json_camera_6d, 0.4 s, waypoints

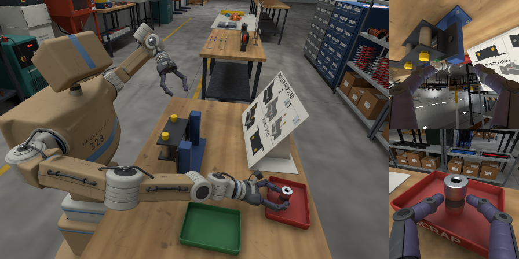R 288 222 725, 95 20 24, 8 57 -82, 34, tips 0 -24 146, 0 26 147. L -71 -168 945, 44 89 -9, 79 -34 51, 60, tips 0 39 146, 0 -38 147. Base. Camera 627, 3 -82 -57
{"right": {"position": [0.288, 0.222, 0.725], "rotation": [0.299, -0.795, -0.528, 0.081, 0.572, -0.816], "gripper": 0.034, "thumb": [0.000, -0.024, 0.146], "index": [0.000, 0.026, 0.147]}, "left": {"position": [-0.071, -0.168, 0.945], "rotation": [-0.426, 0.294, 0.856, 0.792, -0.336, 0.510], "gripper": 0.060, "thumb": [0.000, 0.039, 0.146], "index": [0.000, -0.038, 0.147]}, "base": [0.000, 0.000, 0.000]}

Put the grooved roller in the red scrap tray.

{"right": {"position": [0.278, 0.208, 0.714], "rotation": [0.298, -0.793, -0.532, 0.085, 0.577, -0.812], "gripper": 0.059, "thumb": [0.000, -0.039, 0.146], "index": [0.000, 0.038, 0.147]}, "left": {"position": [-0.072, -0.168, 0.945], "rotation": [-0.417, 0.297, 0.859, 0.796, -0.338, 0.502], "gripper": 0.060, "thumb": [0.000, 0.039, 0.146], "index": [0.000, -0.038, 0.146]}, "base": [0.001, 0.000, 0.000]}
